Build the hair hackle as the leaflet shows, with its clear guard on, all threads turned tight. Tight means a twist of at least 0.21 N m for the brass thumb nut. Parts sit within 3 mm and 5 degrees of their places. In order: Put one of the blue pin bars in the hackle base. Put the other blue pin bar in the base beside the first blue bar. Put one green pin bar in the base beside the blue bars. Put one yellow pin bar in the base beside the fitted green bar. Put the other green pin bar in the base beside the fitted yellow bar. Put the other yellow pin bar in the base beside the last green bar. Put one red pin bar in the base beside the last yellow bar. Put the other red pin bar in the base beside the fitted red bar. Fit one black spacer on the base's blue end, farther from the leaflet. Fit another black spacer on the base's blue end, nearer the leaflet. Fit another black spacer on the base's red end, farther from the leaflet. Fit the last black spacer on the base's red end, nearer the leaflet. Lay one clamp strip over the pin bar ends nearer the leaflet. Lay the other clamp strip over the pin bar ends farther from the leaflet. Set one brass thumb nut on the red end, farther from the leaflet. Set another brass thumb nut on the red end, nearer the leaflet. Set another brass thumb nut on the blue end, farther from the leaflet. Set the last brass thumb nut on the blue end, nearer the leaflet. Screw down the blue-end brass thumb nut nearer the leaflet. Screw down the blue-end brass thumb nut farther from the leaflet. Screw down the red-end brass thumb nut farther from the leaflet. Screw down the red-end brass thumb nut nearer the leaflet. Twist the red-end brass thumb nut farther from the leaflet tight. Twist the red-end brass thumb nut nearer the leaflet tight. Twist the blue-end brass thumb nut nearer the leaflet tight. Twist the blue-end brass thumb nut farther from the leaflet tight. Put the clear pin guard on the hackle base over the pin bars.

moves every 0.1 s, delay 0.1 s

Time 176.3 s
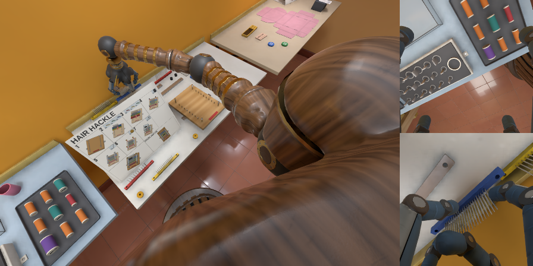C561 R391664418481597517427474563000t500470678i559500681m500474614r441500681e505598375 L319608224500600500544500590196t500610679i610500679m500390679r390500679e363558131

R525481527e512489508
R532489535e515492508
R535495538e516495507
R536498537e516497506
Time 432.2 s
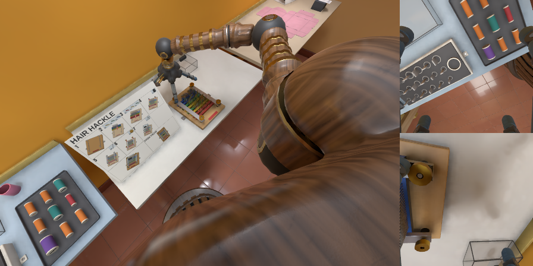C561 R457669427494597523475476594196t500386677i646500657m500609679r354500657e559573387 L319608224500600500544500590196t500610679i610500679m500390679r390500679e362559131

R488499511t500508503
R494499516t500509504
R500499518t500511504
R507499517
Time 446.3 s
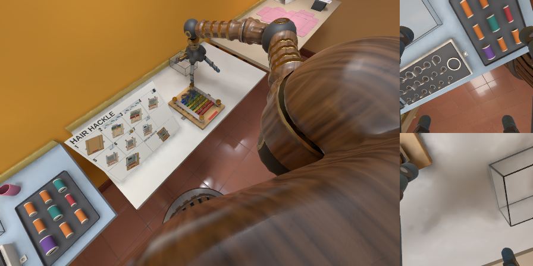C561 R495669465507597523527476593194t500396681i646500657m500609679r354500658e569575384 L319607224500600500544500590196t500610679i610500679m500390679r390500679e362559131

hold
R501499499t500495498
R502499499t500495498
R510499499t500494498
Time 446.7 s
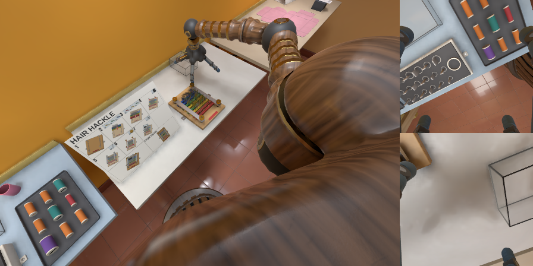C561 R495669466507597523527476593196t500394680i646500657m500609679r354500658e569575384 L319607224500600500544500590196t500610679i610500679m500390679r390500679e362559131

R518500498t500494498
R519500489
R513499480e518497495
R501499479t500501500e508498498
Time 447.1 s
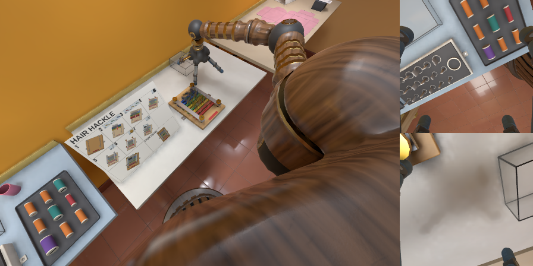C561 R501669462507597523527476593196t500388678i646500657m500609679r354500658e575575383 L319607224500600500544500590196t500610679i610500679m500390679r390500679e362559131

R490499484t500502501e497500501
R484500490t500502501e488501504
R483499495e484501505
R482499501t500502501e482501505
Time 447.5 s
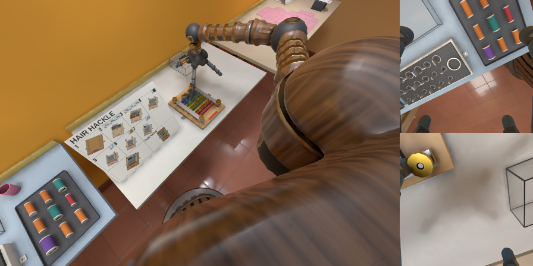C561 R497669456507597523526476594196t500388678i646500657m500609679r354500658e576573383 L318607224500600500544500590196t500610679i610500679m500390679r390500679e362558131

R484499507
R489499512t500506502
R495498516t500508503
R502498517t500509503
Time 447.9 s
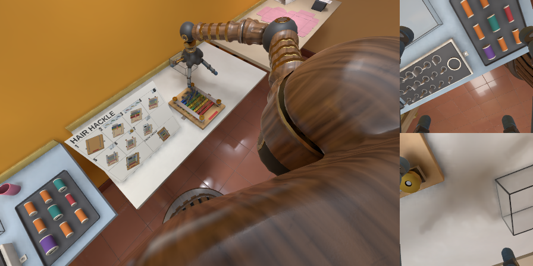C561 R491669459507597523526476594196t500385677i646500657m500609679r354500658e570574385 L319607224500600500544500590196t500610679i610500679m500390679r390500679e362558131

R509499516t500510503
R515500512t500509503
R517500507t500506502
R513500502
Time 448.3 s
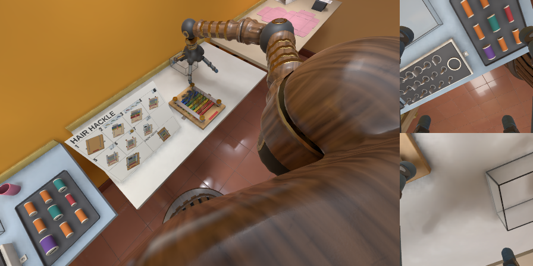C561 R493668465506597523528476593195t500395680i646500657m500609679r354500658e568575385 L319607224500600500544500590196t500610679i610500679m500390679r390500679e363558131

Rt500499500
R501499500t500496499
Rt500495499
Rt500495498
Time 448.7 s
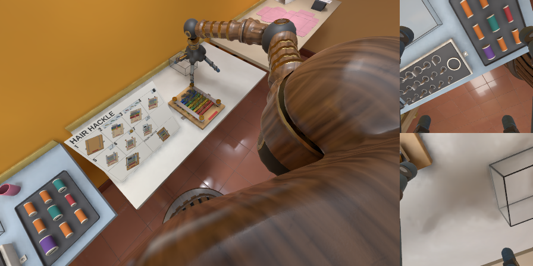C561 R495668465507597523527476593196t500394680i646500657m500609679r354500658e569575384 L319607224500600500544500590196t500610679i610500679m500390679r390500679e362558131

Rt500495498
R505500499t500495498
R514500499t500494498e509498497
R520500494e515497496
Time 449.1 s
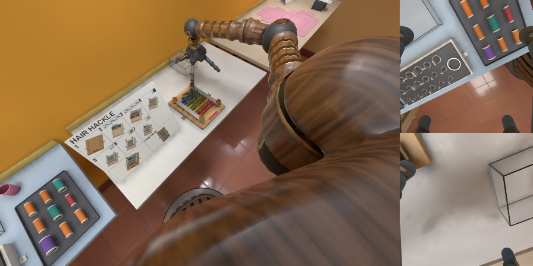C561 R496668466507597524527476593196t500392680i646500657m500609679r354500658e570575384 L319607224500600500544500590196t500610679i610500679m500390679r390500679e362558131

R518499484t500495498e519498495
R507499479e514498496
R495499482t500501500
R486499487t500503501
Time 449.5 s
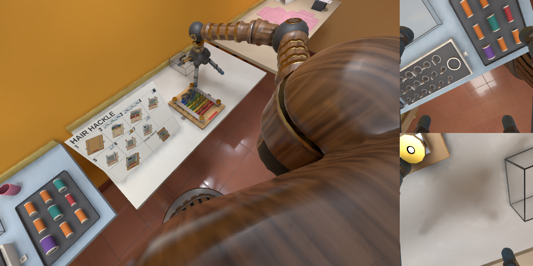C561 R501669459506597524527475593196t500387678i646500657m500609679r354500658e577574382 L319607224500600500544500590196t500610679i610500679m500390679r390500679e362559131

R483500492
R482499498t500503501
R483499504
R487499510t500506502
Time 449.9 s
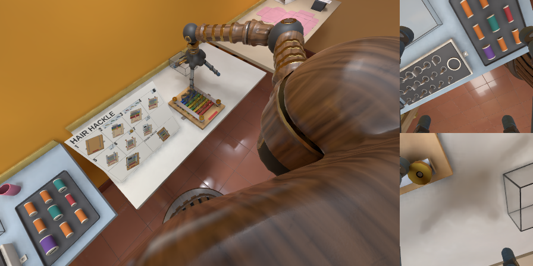C561 R494669456507597523525476594196t500386677i646500657m500609679r354500658e574574383 L318607224500600500544500590196t500610679i610500679m500390679r390500679e362559132

R492499514t500508503e483500504
R499499516t500509504
R506499517t500510504
R512500515t500510504
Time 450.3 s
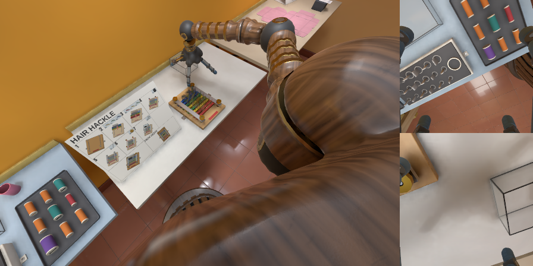C561 R490668462507597523527476593196t500387678i646500657m500609679r354500658e568574385 L319607224500600500544500590196t500610679i610500679m500390679r390500679e363558131

R517500510t500508503
R515500504
R509499501
Rt500497499
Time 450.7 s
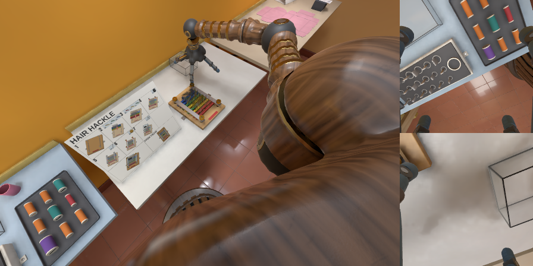C561 R495669465507597523528476593194t500396681i646500657m500609679r354500658e569575384 L319607224500600500544500590196t500610679i610500679m500390679r390500679e362558131

Rt500495498
Rt500495498
Rt500496498
R502500499t500496498
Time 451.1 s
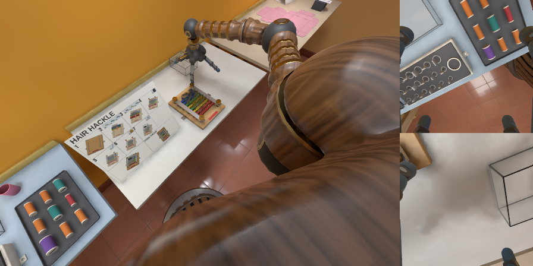C561 R495668466507597523527476593196t500394680i646500657m500609679r354500658e569575384 L319607224500600500544500590196t500610679i610500679m500390679r390500679e362558131

R509500499t500495498
R518500498
R519500490t500495498e516498496
R513499480t500497499e518496495
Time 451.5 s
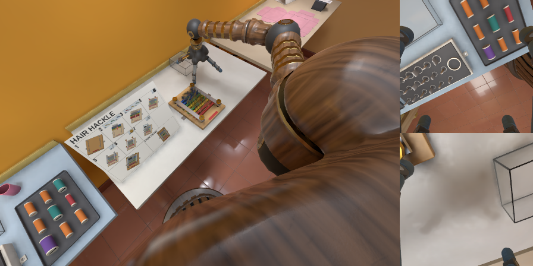C561 R500669465507597523527476593196t500390678i646500657m500609679r354500658e572575383 L319607224500600500544500590196t500610679i610500679m500390679r390500679e363558131

R501499479t500501500e510497497
R490500484t500502501e497500501
R484499491e489501503
R483499496e485502504
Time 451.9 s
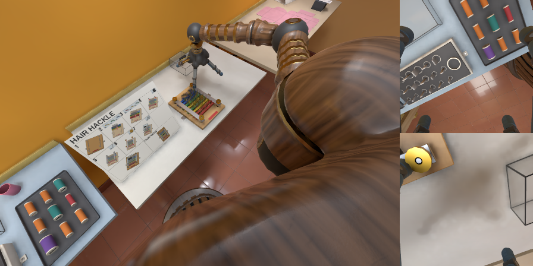C561 R499669457507597524526475593196t500390678i646500657m500609679r354500658e577574382 L319607224500600500544500590196t500610679i610500679m500390679r390500679e362559131

R482499501t500502501e482501505
R484498506
R489498512t500506503
R494498516t500508503
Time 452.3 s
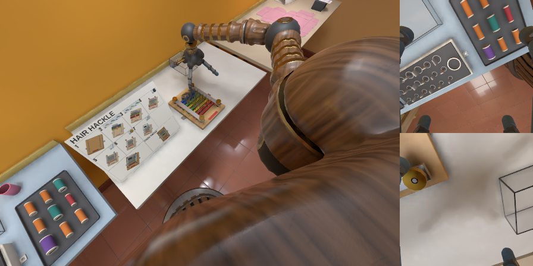C561 R492669458507597523525476594196t500385677i646500657m500609679r354500658e572574384 L319607224500600500544500590196t500610679i610500679m500390679r390500679e362559132

R502499517t500509503
R509500516t500510503
R515500512t500509503
R517499507t500507502
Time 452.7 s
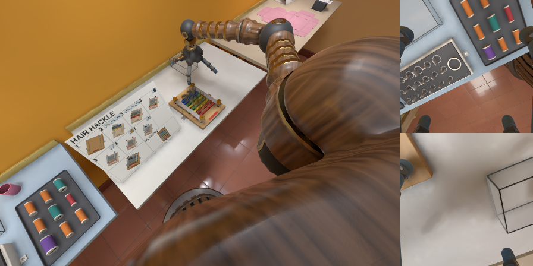C561 R492669464507597523528476593196t500392679i646500657m500609679r354500658e567575385 L319607224500600500544500590196t500610679i610500679m500390679r390500679e363558131

R513500503
Rt500499500
Rt500495499
R500499499t500494498
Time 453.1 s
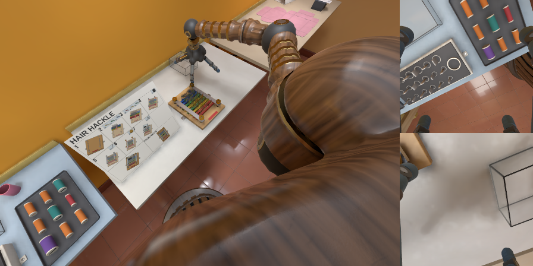C561 R495669465507597523527476593194t500396681i646500657m500609679r354500658e569575384 L319607224500600500544500590196t500610679i610500679m500390679r390500679e362559131

R502499499
R510499500t500496498
R518499499t500495498e511497497
R519499489e518496495
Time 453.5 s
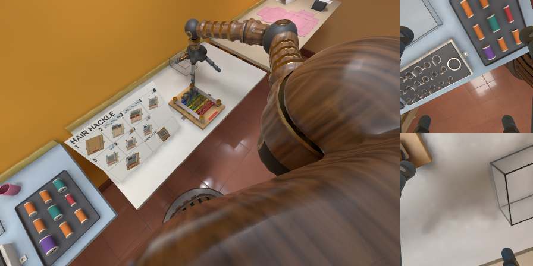C561 R498669465507597523527476593196t500392679i646500657m500609679r354500658e571575384 L319607224500600500544500590196t500610679i610500679m500390679r390500679e363558131

R513499480t500499500e518498495
R501500480e509499497
R490500485t500501501e498500500
R484499490e489502503
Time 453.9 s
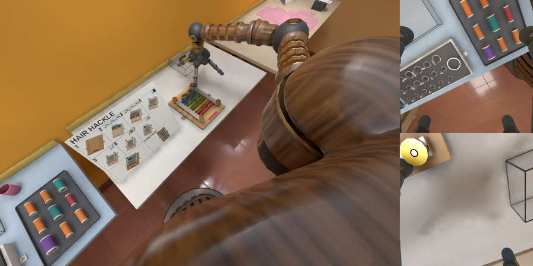C561 R500669458506597524527475593196t500389678i646500657m500609679r354500658e578574382 L319607224500600500544500590196t500610679i610500679m500390679r390500679e362559131

R482499495e487502503
R481499501e482501505
R483499506t500504501
R489499512t500506502
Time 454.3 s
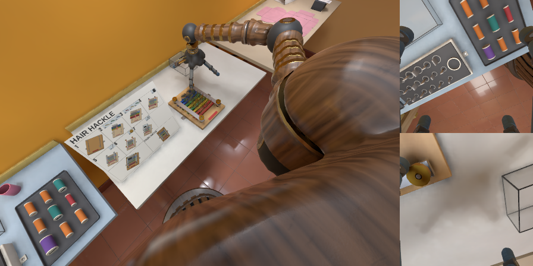C561 R493669457507597523525476594196t500385677i646500657m500609679r354500658e573574384 L318607224500600500544500590196t500610679i610500679m500390679r390500679e362558132

R495499516t500508503
R503499516t500509503
R509499515
R514499512t500509503
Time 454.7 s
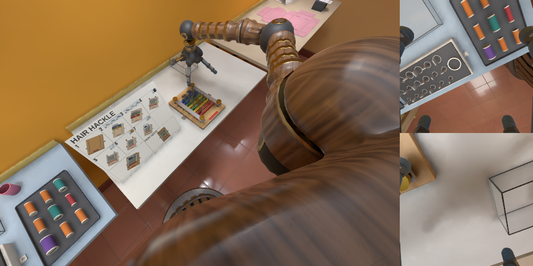C561 R491669462506597523527476593196t500387678i646500657m500609679r354500658e568575385 L319607224500600500544500590196t500610679i610500679m500390679r390500679e363558131

R517499508t500507502
R514500503
Rt500501500
Rt500496499
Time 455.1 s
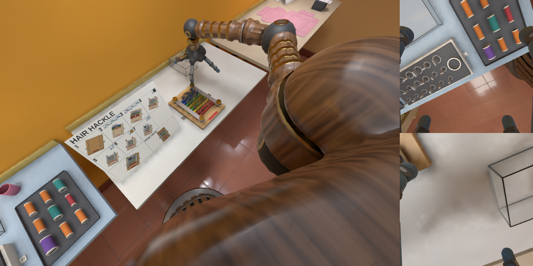C561 R495669465507597523528476593194t500396680i646500657m500609679r354500658e569576384 L319607224500600500544500590196t500610679i610500679m500390679r390500679e362558131

Rt500495499
Rt500495499
hold
R505499499t500496498
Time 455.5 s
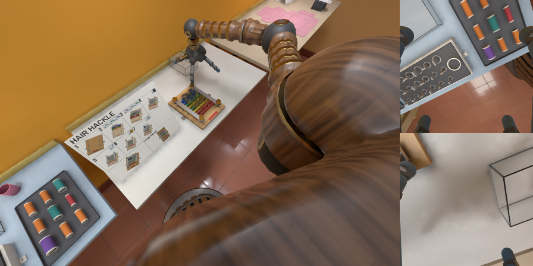C561 R495669466507597523527476593196t500393680i646500657m500609679r354500658e569576384 L319607224500600500544500590196t500610679i610500679m500390679r390500679e362558131

R514499499t500495498e508496498
R519499494t500495498
R517499485
R508500479
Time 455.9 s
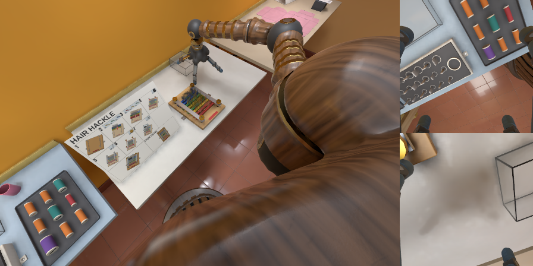C561 R501669464507597524527476593196t500389678i646500657m500609679r354500658e573574383 L319607224500600500544500590196t500610679i610500679m500390679r390500679e362558131

R495500481t500501500
R486500487t500502501
R483500493e488499503
R482499497
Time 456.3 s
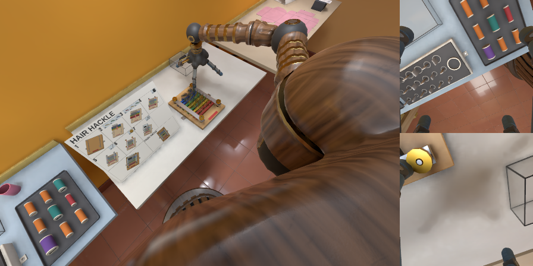C561 R498669457507597524526475594196t500392679i646500657m500609679r354500658e577574382 L318607224500600500544500590196t500610679i610500679m500390679r390500679e362559131

R480499503
R481499509
R487498514
R497498517t500508503
